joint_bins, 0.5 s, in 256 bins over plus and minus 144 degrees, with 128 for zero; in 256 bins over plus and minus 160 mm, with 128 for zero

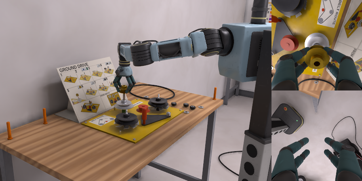R joints 92 92 -104 121 84 -80 70, 365 -390 165, 0 0 -100, 76 -65 0, 39, tips 19 -28 131, 19 28 131, -19 28 131, -19 -28 131. L joints 62 65 -67 81 -101 86 55, 501 427 143, 0 0 -100, 76 66 0, 31, tips 20 24 129, 19 -23 130, -19 -24 130, -19 25 130. Torso joints 780. Base. Camera -865 1004 608, 86 -41 -30, -42 -91 2

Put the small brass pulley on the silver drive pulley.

128 128 128 128 128 128 128 90 128 128 128 128 128 128 128 128 128 128 128 128 125 126 127 125 127 124 127 36 127 127 128 129 128 128 129 128 128 129 128 128 128 128 128 128
